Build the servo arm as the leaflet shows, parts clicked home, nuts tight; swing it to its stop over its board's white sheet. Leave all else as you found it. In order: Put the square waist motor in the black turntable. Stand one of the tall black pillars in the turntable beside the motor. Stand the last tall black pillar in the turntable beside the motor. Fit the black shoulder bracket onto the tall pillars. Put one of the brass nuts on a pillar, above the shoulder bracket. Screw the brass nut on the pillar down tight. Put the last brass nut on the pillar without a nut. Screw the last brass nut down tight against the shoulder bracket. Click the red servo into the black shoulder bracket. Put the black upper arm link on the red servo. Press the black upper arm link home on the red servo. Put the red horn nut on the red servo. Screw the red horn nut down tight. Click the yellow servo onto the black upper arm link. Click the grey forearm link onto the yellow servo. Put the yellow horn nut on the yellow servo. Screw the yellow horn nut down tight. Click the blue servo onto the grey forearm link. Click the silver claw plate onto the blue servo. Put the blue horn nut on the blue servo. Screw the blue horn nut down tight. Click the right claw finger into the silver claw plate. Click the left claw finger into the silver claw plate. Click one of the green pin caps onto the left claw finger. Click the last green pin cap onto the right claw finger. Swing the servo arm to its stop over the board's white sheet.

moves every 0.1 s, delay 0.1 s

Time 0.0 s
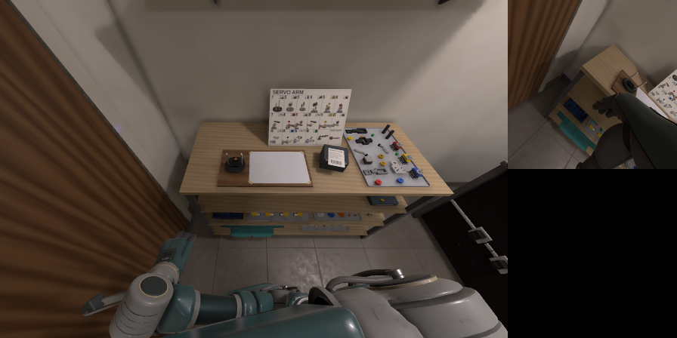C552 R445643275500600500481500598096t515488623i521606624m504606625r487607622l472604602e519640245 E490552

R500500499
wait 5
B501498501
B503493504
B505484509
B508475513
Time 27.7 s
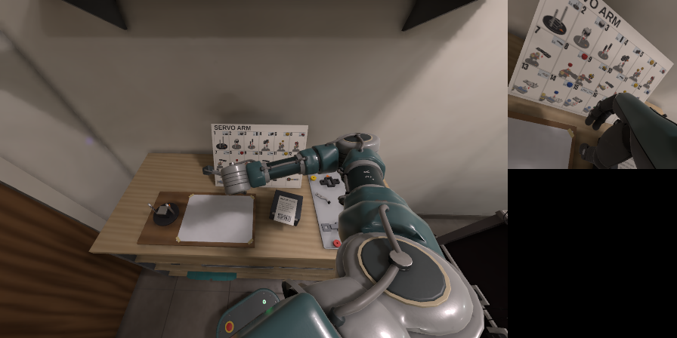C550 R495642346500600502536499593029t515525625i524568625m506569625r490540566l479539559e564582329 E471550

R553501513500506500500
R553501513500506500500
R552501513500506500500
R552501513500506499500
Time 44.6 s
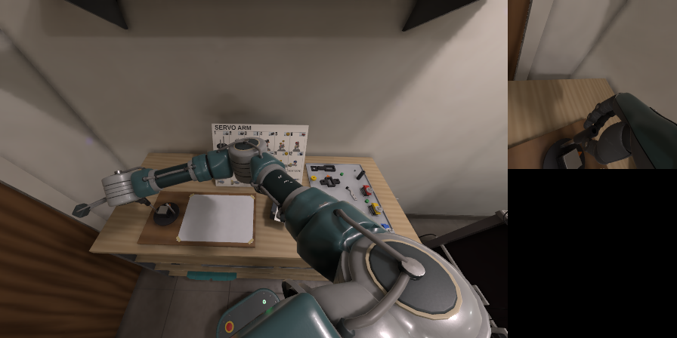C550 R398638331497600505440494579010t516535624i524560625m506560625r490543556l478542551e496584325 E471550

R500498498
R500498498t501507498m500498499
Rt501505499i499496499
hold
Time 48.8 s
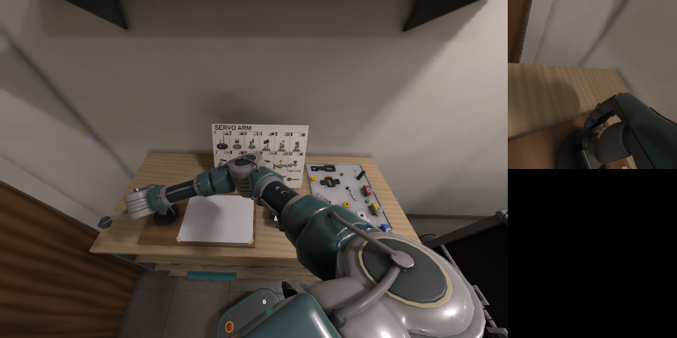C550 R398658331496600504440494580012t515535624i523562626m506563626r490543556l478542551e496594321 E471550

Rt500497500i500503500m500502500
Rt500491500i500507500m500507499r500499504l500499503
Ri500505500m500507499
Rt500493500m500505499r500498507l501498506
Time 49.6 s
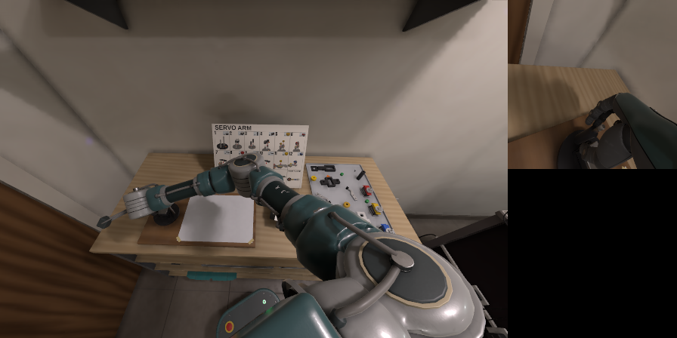C550 R398656331496600504440494580030t515525624i523569626m506570625r490541563l478540556e496593321 E471550

R500472499
R500471499r500500502l500500502
R500472499r500499501e500486506
R500479499e500487505
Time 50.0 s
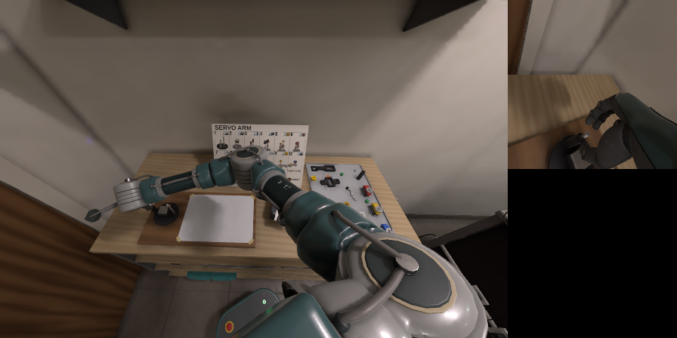C550 R398645331495600504440494580030t515525624i523569626m506569625r490541565l478539558e497589324 E471550

R500490499l501500501
hold
hold
R514500502500503500500
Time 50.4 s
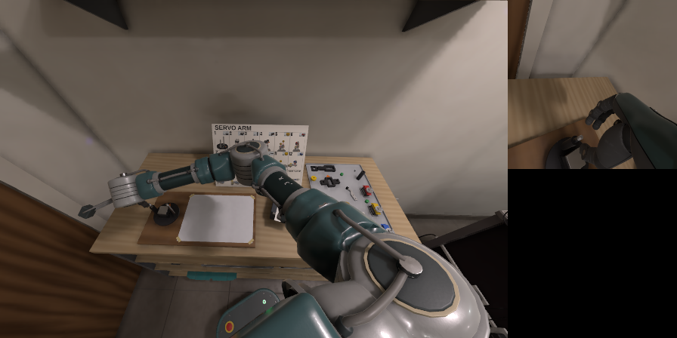C550 R398641331496600504440494580030t515525624i523569626m506569625r490540566l479539560e497586325 E471550

R531500505500506500500
R543500508500508500500
R548500510500509500500e537501513
R551500510499510499500e540499512
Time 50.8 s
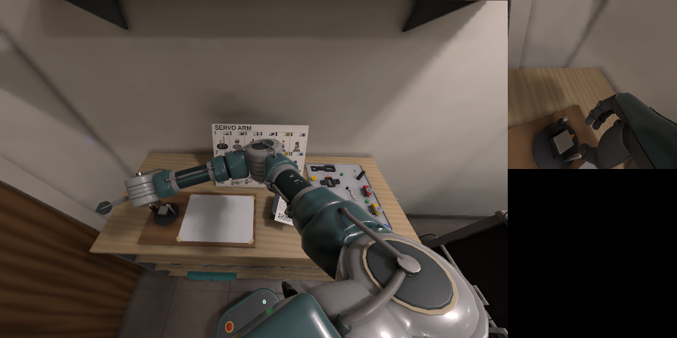C550 R415641334495600504449494586030t515525624i523569626m506569625r490540566l479539560e510587330 E471550

R552500510499510499500e541498510
R552500510500510499500
R552500510500510499500
R551501510499510499500
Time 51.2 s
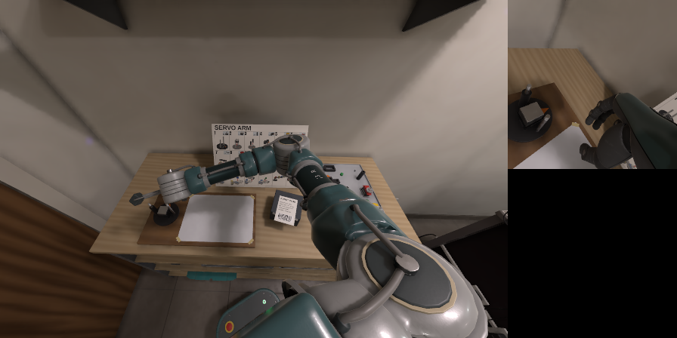C550 R435641339496600505461494592030t515525624i523569626m506569625r490540566l479539560e524587333 E471550

R551501510499510499500e543496501
R551500511500510499500e543493499
R551500511500510499500e543493496
R552501510500511499500e544492494
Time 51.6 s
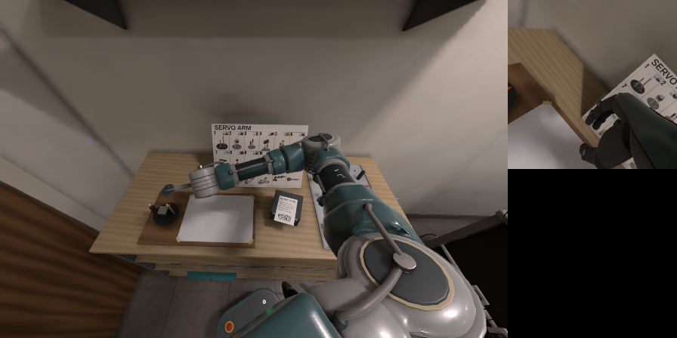C550 R457641344498600504475495597030t515525624i523569626m506569625r490540566l479539560e543585333 E471550

R552501510499511499500
R551500510499510499500
R551500510500510500500
R551501510500510500500
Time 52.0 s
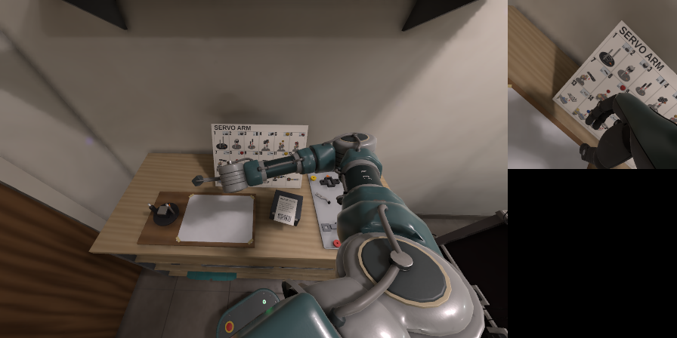C550 R480642349499600504491496599030t515525624i523569626m506569625r490540566l479539560e562582330 E471550

R551501510499510499500e541486482
R551501510499510499500e538483481
R551501510500510500500e537483478
R551501510500510500500e535484476
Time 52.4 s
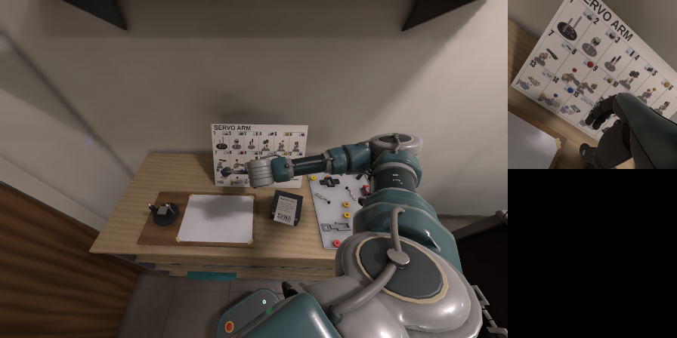C550 R503642354499600503506497600030t515525624i523569626m506569625r490540566l479539560e580576322 E471550

R552501510500510499500e532482476
R552501510500510499500
R551501510500510500500
R551501510500510500500
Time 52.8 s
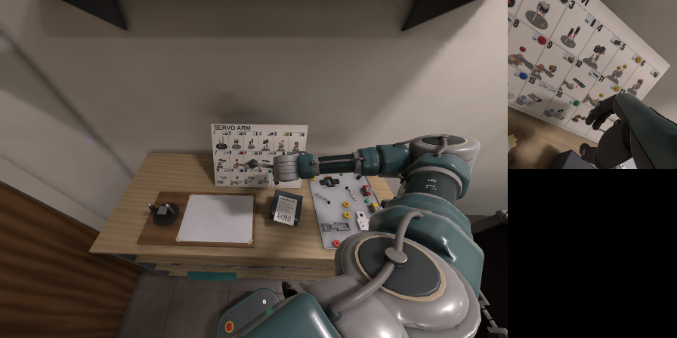C550 R526643359500600503521497598030t515525624i523569626m506569625r490540566l479539560e594569312 E471550

R551501510499510500500
R552502510499511500500
R552502510500511500500
R551501511500510499500
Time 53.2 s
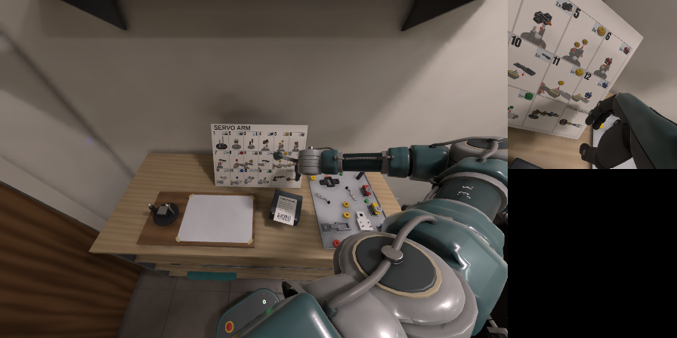C550 R548644364500600502537498593030t515525624i523569626m506569625r490540566l479539560e603562301 E471550

R551502511500510499500
R552502510500510500500
R552502509500510500500
R552502510500510500500
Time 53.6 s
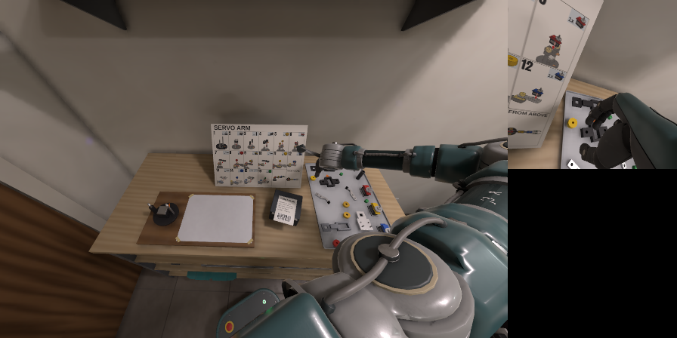C550 R571645369500600502550498587030t515525624i523569626m506569625r490540566l479539560e607556294 E471550

R551503511500510500500
R551503510500510499500
R551504510500510499500
R551504510500510500500
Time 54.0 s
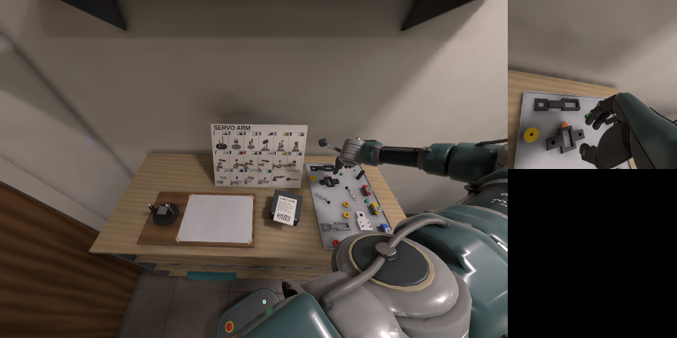C550 R594647374501600501562499578030t515525624i523569626m506569625r490540566l479539560e609554291 E471550

R551505510500510500500
R551506510500510500500
R549508510500510500500
R543509509500509499500
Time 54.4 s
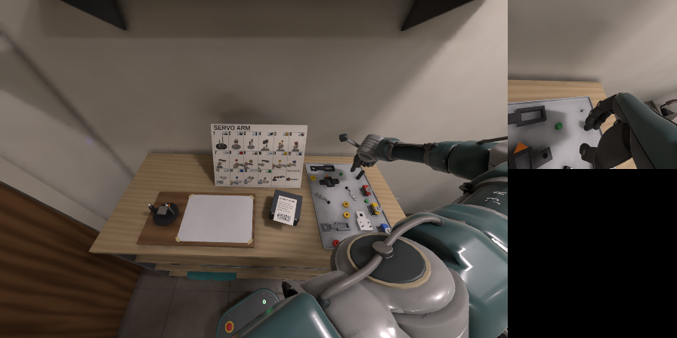C550 R616650379499600500574500568030t515525624i523569626m506569625r490540566l479539560e608555292 E471550

R537510507500507499500
R525514504501505499500
R513516501501503499500
R504510500
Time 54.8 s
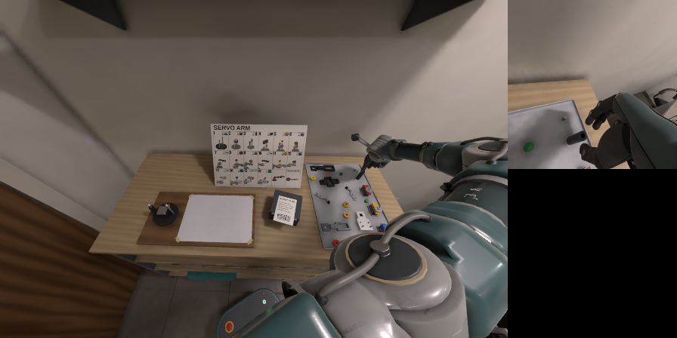C550 R631657382500600500580500560030t515525624i523569626m506569625r490540566l479539560e605561298 E471550

R501502499
hold
R499499498
hold
hold
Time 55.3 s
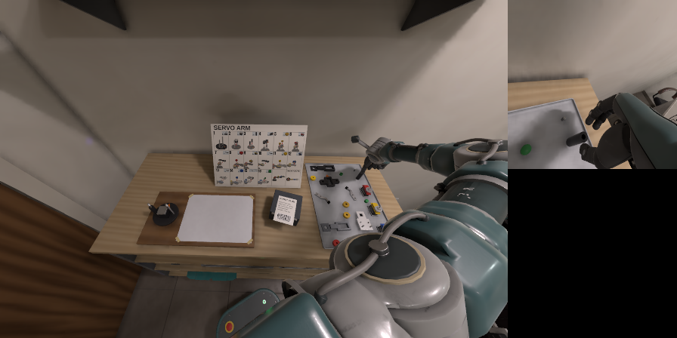C550 R631657382500600500580499560030t515525624i523569626m506569625r490540566l479539560e604561299 E471550

R498499498
hold
hold
hold
R499507498
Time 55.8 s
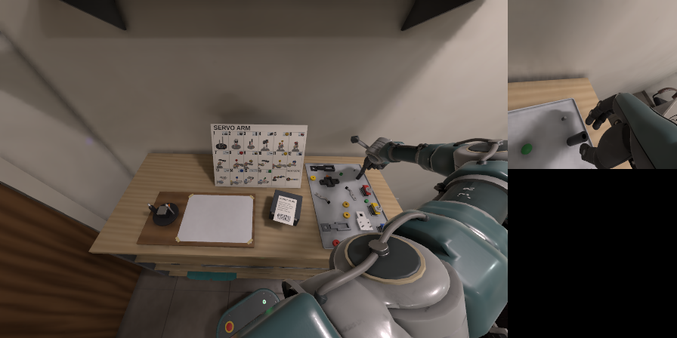C550 R631657382500600500580499560030t515525624i523569626m506569625r490540566l479539560e604561299 E471550

R499514498
R499516499500499501500
R499514499
R499508498500500500500
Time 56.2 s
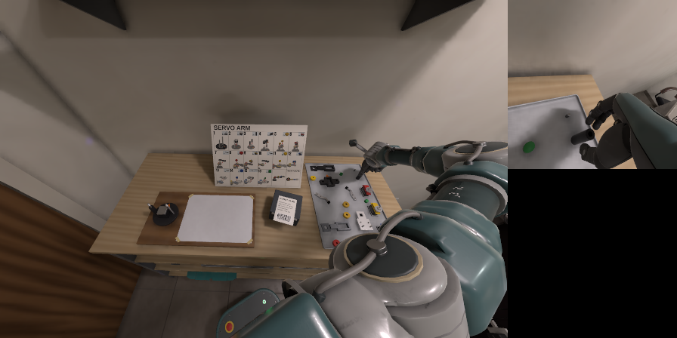C550 R631664383499600500579500561030t515525624i523569626m506569625r490540566l479539560e602565301 E471550

hold
hold
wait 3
Rt500504501i500493500m500495501
Rt500510501i500488500m500490501
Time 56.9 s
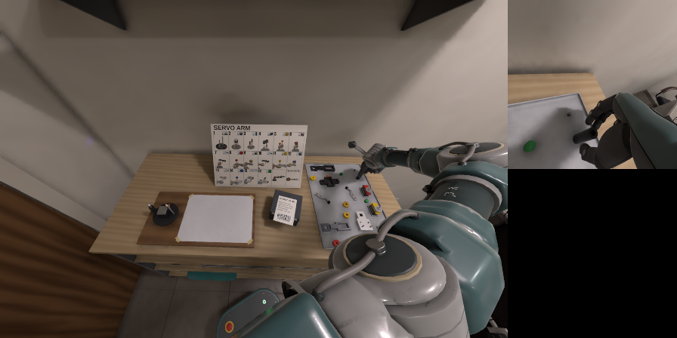C550 R631665382500600500580500560030t515525624i523569626m506569625r490540566l479539560e602565301 E471550

Rt500511500i500493499m500489500
Rt500505499i500494499m500494499
hold
Rt501505498i499495499m500498498r500500499l500500499
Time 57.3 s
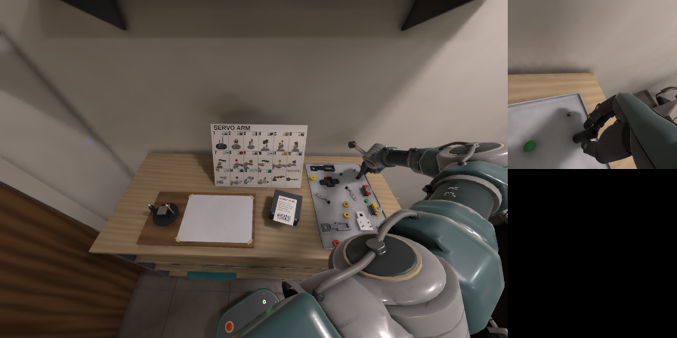C550 R631665382500600500580500560013t515532625i524560625m507560626r490540566l479539560e602565301 E471550

Rt501511497i499494498m500496498r500500497l500500497
Rt502512496i499494498
R499498498t501511497r500500497
R499495498t502508498i499495499r500500497l501500498
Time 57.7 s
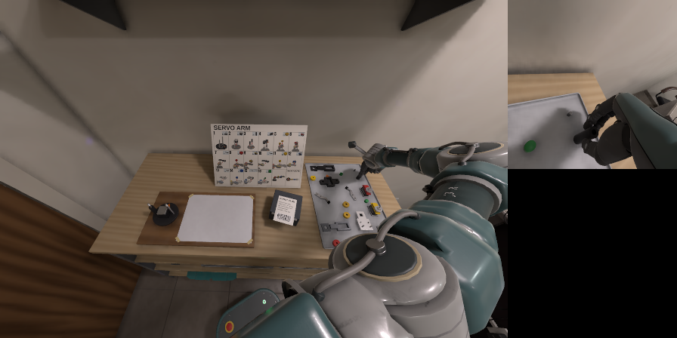C550 R631665382500600500580500560011t514534624i524559625m507559625r490540564l479540557e602565301 E471550

R499490498t501506499i499496499m499497499l501501498
R499484499t502506499r500500497l501501498
R499485499r500500497l500500498
R499492498m500498499l500500498
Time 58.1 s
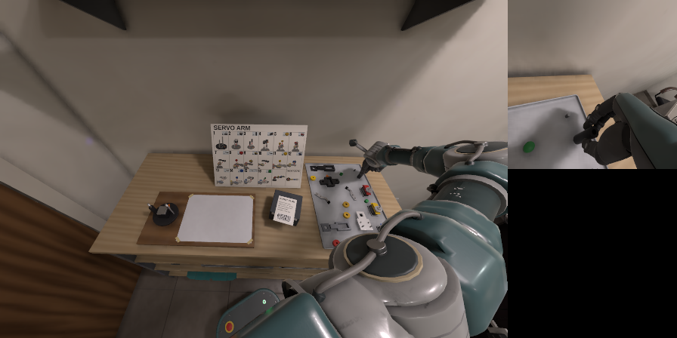C550 R631661382500600500580500560011t514534624i524559626m506559625r490540561l479540555e603563300 E471550

hold
Ri499495498r499501498l500501498
hold
R492494497500499500500
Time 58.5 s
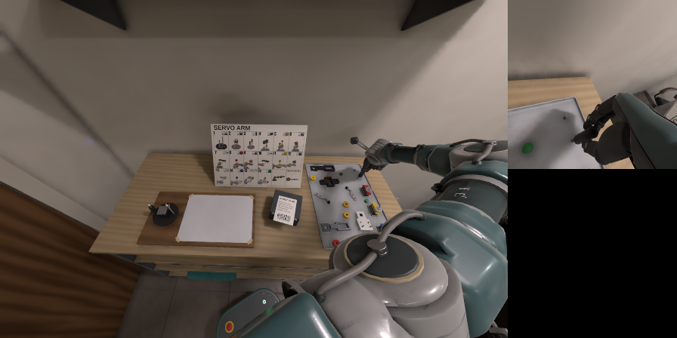C550 R631659382500600500580500560010t515534624i524559625m506559625r490540558l479540553e604562299 E471550

R481485494500496500500m500499500r500502499l500501499
R468479490500493500500
R457480487501491500500
R450484486501490500500t502508497m500498499r500501500
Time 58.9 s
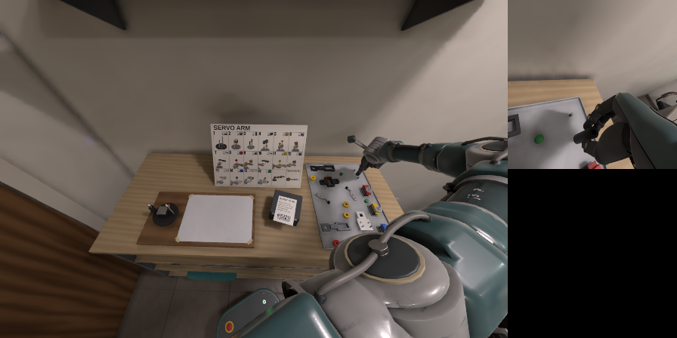C550 R623654380500600500576500565011t515534624i524559625m506559625r490542556l478542551e606558295 E471550

R447486487500490500500t502509497i499494498m500497499
R446487487499489501500t502510497r500501499
R446488486500489501500
R447489486500489501500i498493498
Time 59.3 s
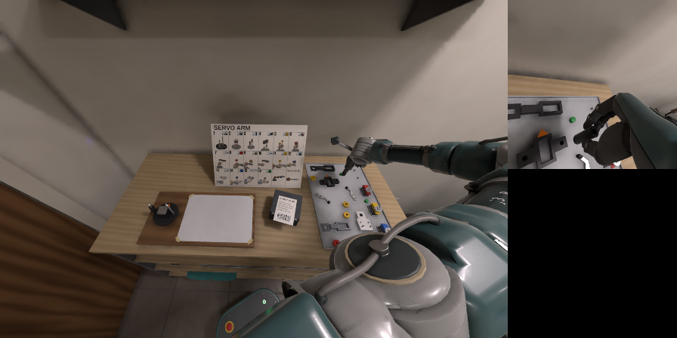C550 R601648375500600501565499576010t515534624i524559625m506559625r490543556l478542551e609553291 E471550

R446489486500489501500
R446490486500489500500
R446491487500488500500t502506498i499495498m500498499
R445491487500488501500
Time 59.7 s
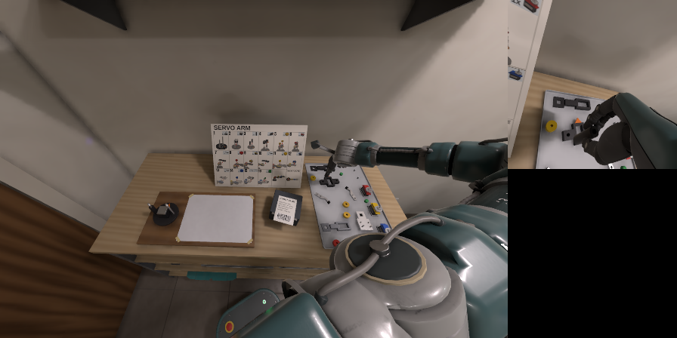C550 R578643370500600502552499586010t515534624i524559625m506559625r490543556l478542551e609552291 E471550

R446491486500489501500
R446492486500489501500
R446492486500489500500
R446492486500489500500
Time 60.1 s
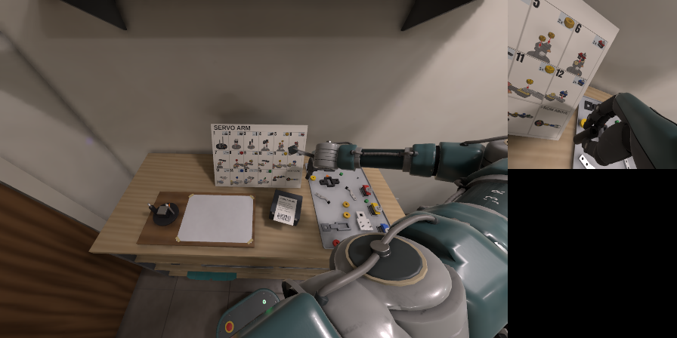C550 R555640364499600502536499593010t515534624i524559625m506559625r490543556l478542551e607556295 E471550

R446492486500489501500
R446493486500489501500
R445493486501488500500e481518524
R445493486501488500500
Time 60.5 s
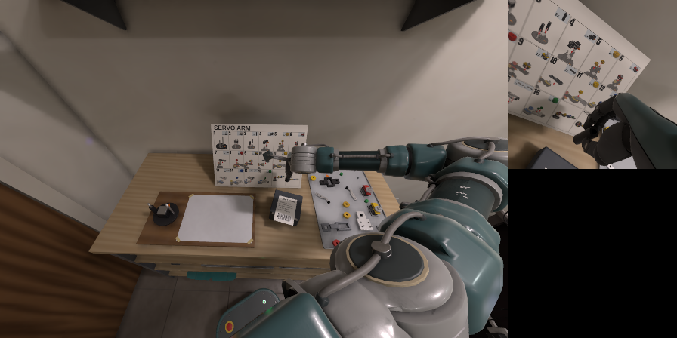C550 R531637359499600501520499598010t515534624i524559625m506559625r490543556l478542551e601564304 E471550

R445493487500489501500
R446494486500489501500
R447494486500489501500
R446494486500489500500e464516525
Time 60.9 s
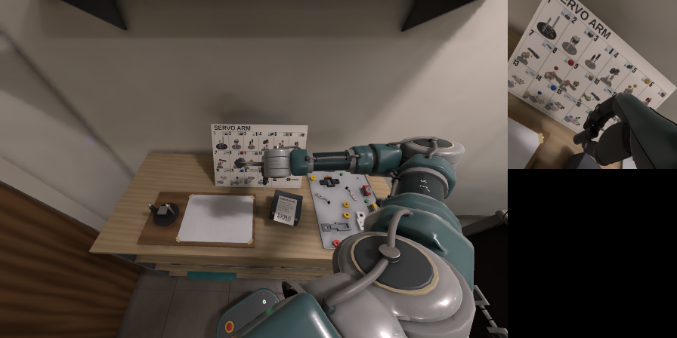C550 R507634353498600502503498600010t515534624i524559625m506559625r490543556l478542551e589574315 E471550

R446494486500489500500
R446494486501489501500
R446495485501489501500
R446496485500488500500e456510517
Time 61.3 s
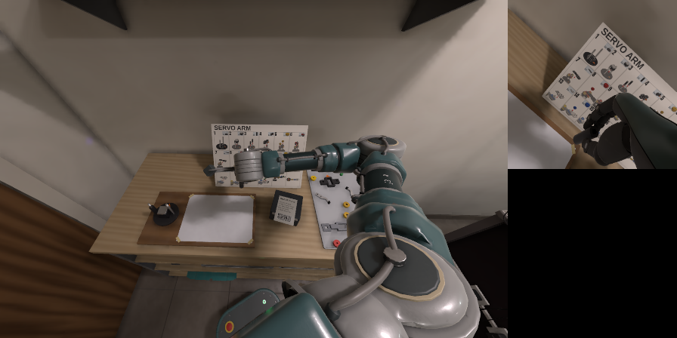C550 R484632347497600501486498599010t515534624i524559625m506559625r490543556l478542551e572581326 E471550

R446496486500488500500e455507515
R446496486500489501500e455508511
R446497486500489501500e455506508
R446497486501489501500e455504506
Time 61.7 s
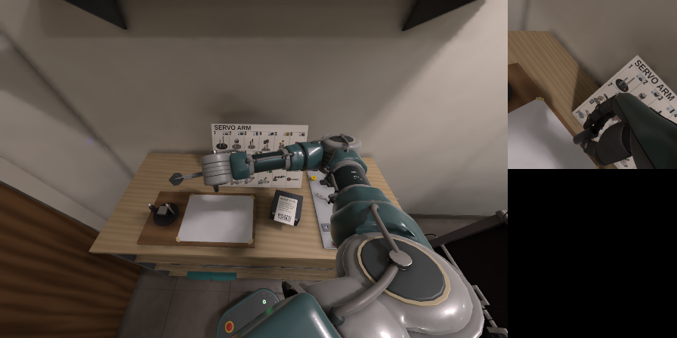C550 R460630341497600500469499595010t515534624i524559625m506559625r490543556l478542551e551585332 E471550

R446498485501489501500e454504503
R446499486500489501500t501508498i499493498e456502501
R446501486500489501500t501509498m500498499e456501498
R450503487501489501500e459501496
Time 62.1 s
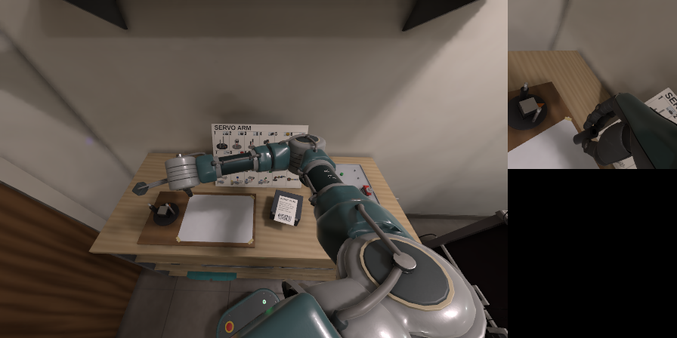C550 R437630336496600500454498589010t515534624i524559625m506559625r490543556l478542551e531587334 E471550

R455505488501490501500t502510497
R466509490500493501500m500497499
R478515493500496501500
R490514497500498501500
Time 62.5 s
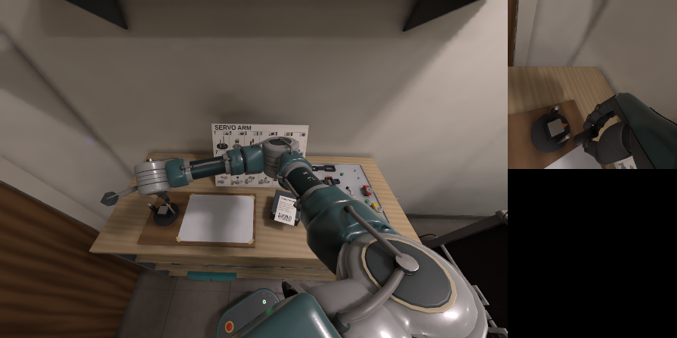C550 R418632331496600500441498581010t514534624i524558625m506559625r490543556l478542551e515588331 E471550

R497507498t502507498m500498499
Rt502506499i498494498
Rt502505499
Rm500499500
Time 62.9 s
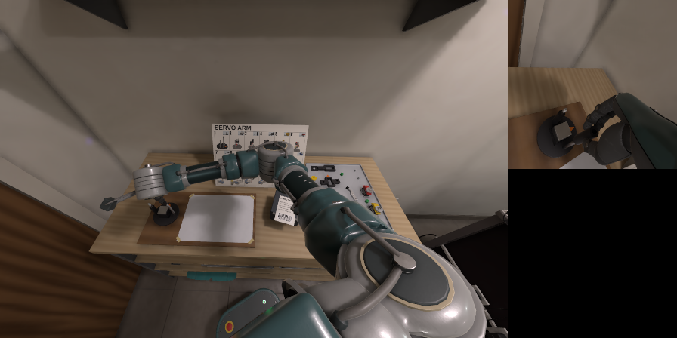C550 R415636330495600499440498580010t514534624i524558625m506559625r490543556l478542551e513590330 E471550

Rt502507498i499495498
hold
R500500500
hold
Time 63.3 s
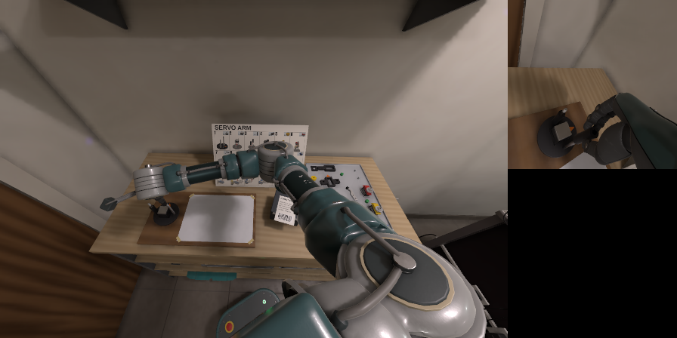C550 R415636330495600499440498580010t514534624i523558625m506559625r490543556l478542551e513590330 E471550

hold
hold
R501501498501500499500
R501503498502499498500
R500504498
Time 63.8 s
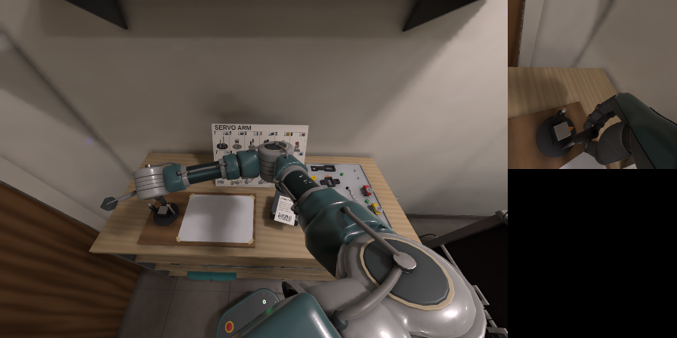C550 R415636331496600500440498580010t514534624i524559625m506559625r490543556l478542551e514590330 E471550

R499503499
R499504499
R500504499
hold
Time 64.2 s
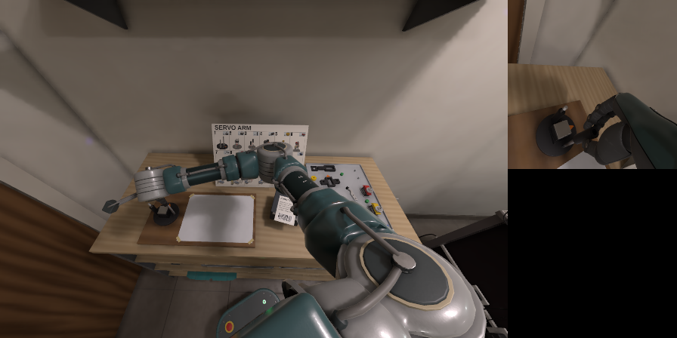C550 R415638331497600501439497579010t514534624i524559625m506559625r490543556l478542551e513590329 E471550

Rt503508498i499493498m500498499
Rt503509498m500497499
Rt503510497
hold
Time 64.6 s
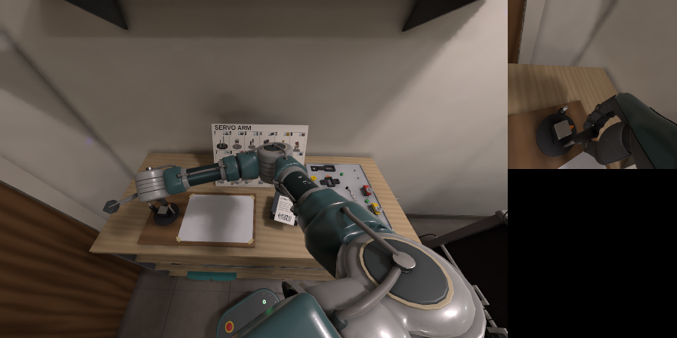C550 R415638331496600501439497579010t515534624i524558625m506559625r490543556l478542551e513590330 E471550

hold
R500503500
hold
R499502498
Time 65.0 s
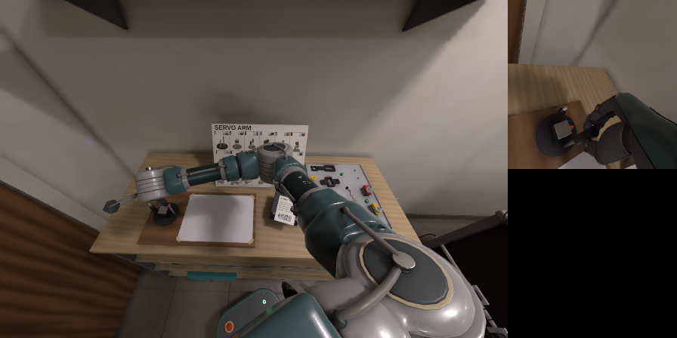C550 R415638331496600501439497579009t515534624i524558625m506559625r490543556l478542551e513591330 E471550

hold
R500502497
hold
R501502498t502509497i498492497
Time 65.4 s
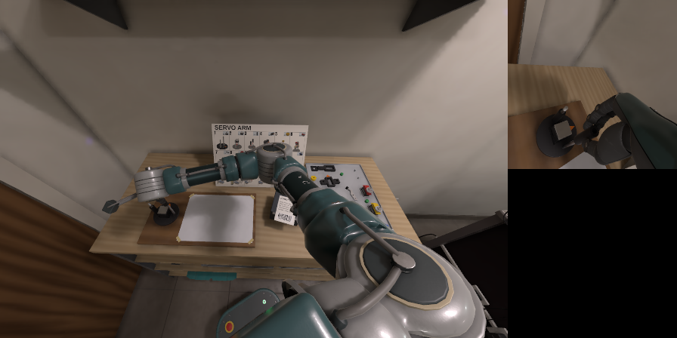C550 R415638331497600501439497579009t515534624i524558625m506559625r490543556l478542551e513591330 E471550

R502502498
R502502499
hold
R501502500
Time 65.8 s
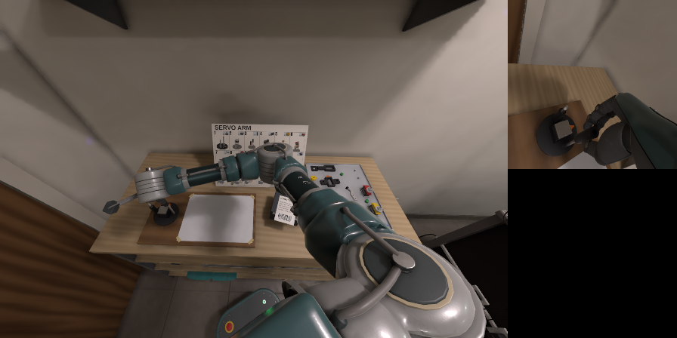C550 R415638331496600501439497579009t515534624i524558625m506558625r490543556l478542551e513591330 E471550

R500502499
hold
hold
hold
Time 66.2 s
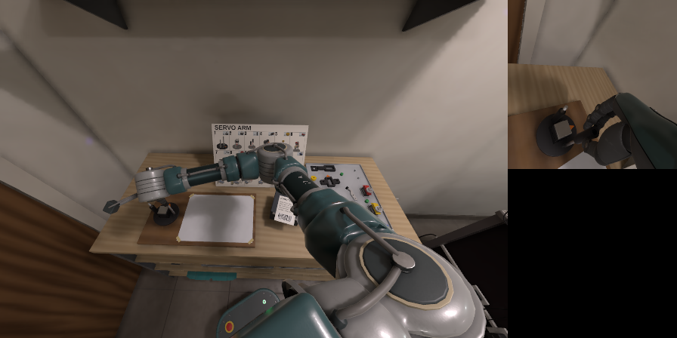C550 R415638331496600501439497579009t515534624i524558625m506558625r490543556l478542551e513591330 E471550

R500502500
R500502501
R499502500
R499502498
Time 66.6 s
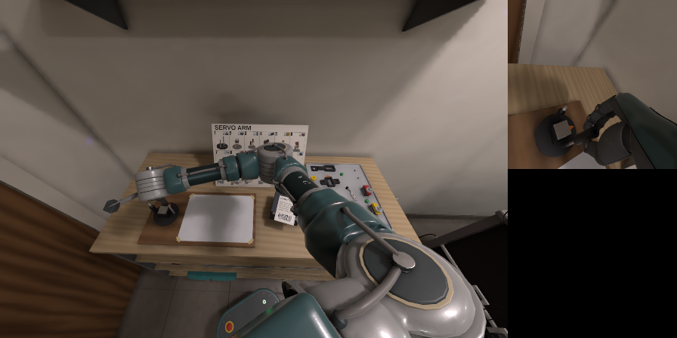C550 R415638331497600501439497579009t515534624i524558625m506558625r490543556l478542551e513591330 E471550

R499502497
R499502496
R501502496
R502502497
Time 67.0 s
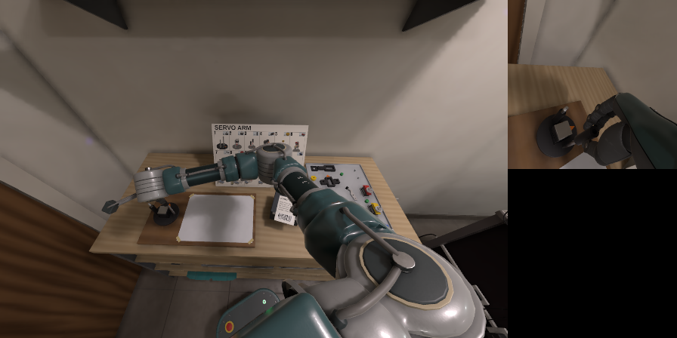C550 R414638331497600501439497579009t515534624i524558625m506558625r490543556l478542551e513591329 E471550

R502502498
R502502499
R502502500
R501502501
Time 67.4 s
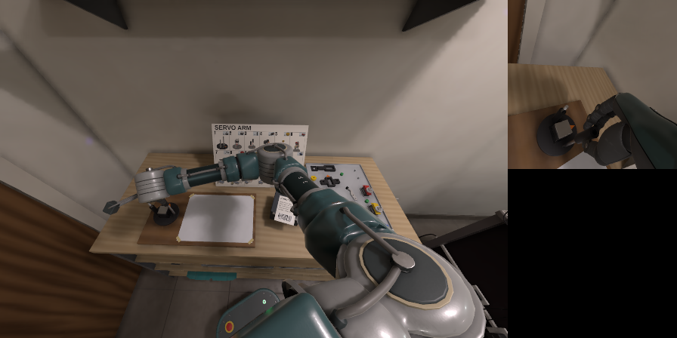C550 R415638331496600501439497579009t515534624i524558625m506558625r490543556l478542551e513591330 E471550

R500502500
R499502499
hold
R500502498
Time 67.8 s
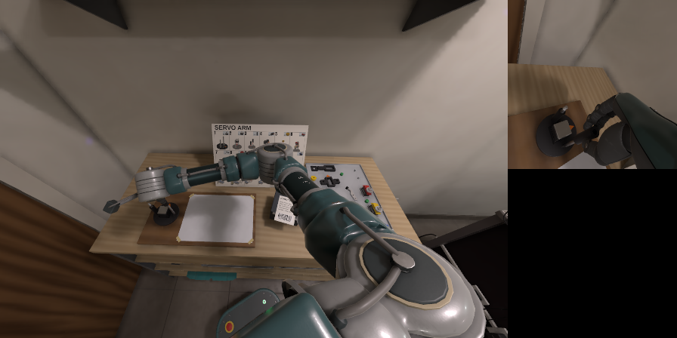C550 R415638331496600501439497579009t515534624i524558625m506558625r490543556l478542551e513591330 E471550

hold
hold
R500499498
R500497498e500495502
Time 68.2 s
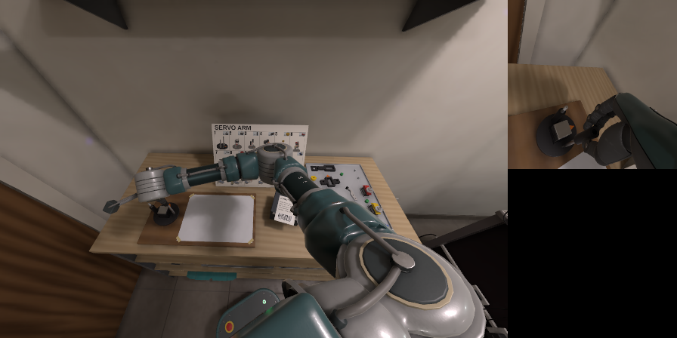C550 R415638331497600501439497579009t514534624i524558625m506558625r490543556l478542551e513591329 E471550

hold
R500498499t502506499i499495499m500499500
hold
Ri499495498m500499499
